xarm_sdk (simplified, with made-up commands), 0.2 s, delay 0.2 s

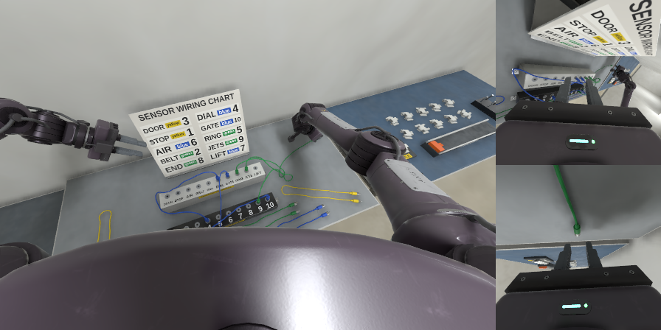R 674 -352 52, 30 -64 -71, 91 42 0, 28. L 446 365 248, 22 -66 -72, 54 -53 65, 28. Base. Head 0 60. Camera 122 1 707, 49 0 -87, 0 -100 0
right.set_servo_cartesian([674.0, -351.8, 51.6, -179.8, 45.1, 115.3])
right.set_gripper_position(220)
left.set_servo_cartesian([445.6, 364.8, 247.7, 138.2, 13.9, 33.4])
left.set_gripper_position(217)
base.move(0.0, 0.0, 0.0)
head.move(0.1, 60.2)

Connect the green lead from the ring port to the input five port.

right.set_servo_cartesian([673.6, -349.0, 18.5, -179.9, 45.3, 112.6])
right.set_gripper_position(178)
left.set_servo_cartesian([446.7, 366.3, 247.1, 138.1, 14.0, 33.4])
base.move(0.0, 0.1, 0.0)
head.move(0.0, 60.2)
